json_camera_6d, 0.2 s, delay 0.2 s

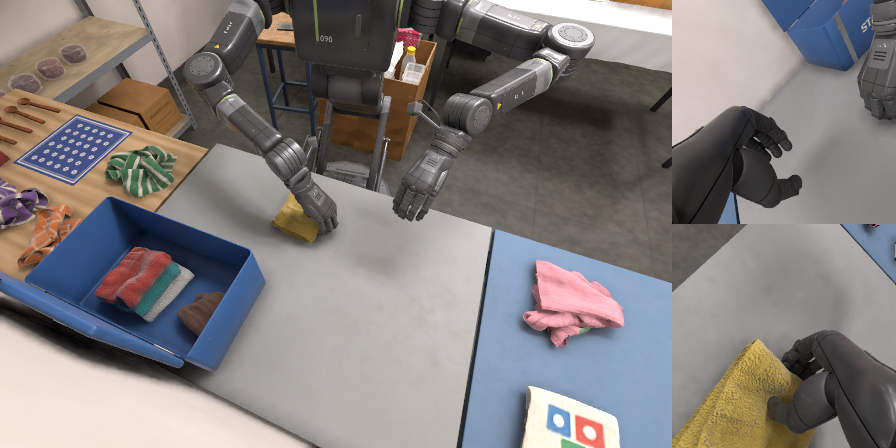R -53 -17 861, -22 45 87, 88 47 -2, 33, tips 16 27 123, 21 73 124, 4 77 124, -12 76 121, -28 78 109. L 157 -41 708, -13 67 73, 62 -52 59, 30, tips 15 -24 124, 21 -70 125, 4 -69 125, -13 -70 122, -28 -72 109. Base. Camera 1514, 0 -54 -84
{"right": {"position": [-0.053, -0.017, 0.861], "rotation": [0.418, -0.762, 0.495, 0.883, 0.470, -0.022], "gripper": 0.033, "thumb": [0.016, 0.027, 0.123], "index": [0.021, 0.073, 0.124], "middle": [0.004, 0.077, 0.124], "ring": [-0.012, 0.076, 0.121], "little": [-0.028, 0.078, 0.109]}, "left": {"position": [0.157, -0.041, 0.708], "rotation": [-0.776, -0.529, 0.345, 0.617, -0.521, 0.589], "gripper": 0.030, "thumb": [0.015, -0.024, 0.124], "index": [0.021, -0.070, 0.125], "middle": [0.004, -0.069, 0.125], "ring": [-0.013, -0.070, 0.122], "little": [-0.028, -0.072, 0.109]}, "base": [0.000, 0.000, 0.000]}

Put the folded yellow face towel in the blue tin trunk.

{"right": {"position": [-0.057, -0.019, 0.862], "rotation": [0.418, -0.763, 0.494, 0.871, 0.491, 0.022], "gripper": 0.014, "thumb": [0.016, 0.036, 0.121], "index": [0.021, 0.063, 0.123], "middle": [0.004, 0.068, 0.124], "ring": [-0.012, 0.066, 0.121], "little": [-0.028, 0.067, 0.109]}, "left": {"position": [0.157, -0.042, 0.708], "rotation": [-0.775, -0.529, 0.345, 0.617, -0.521, 0.589], "gripper": 0.031, "thumb": [0.015, -0.024, 0.124], "index": [0.021, -0.070, 0.125], "middle": [0.004, -0.070, 0.125], "ring": [-0.013, -0.070, 0.121], "little": [-0.028, -0.072, 0.109]}, "base": [0.000, 0.000, 0.000]}
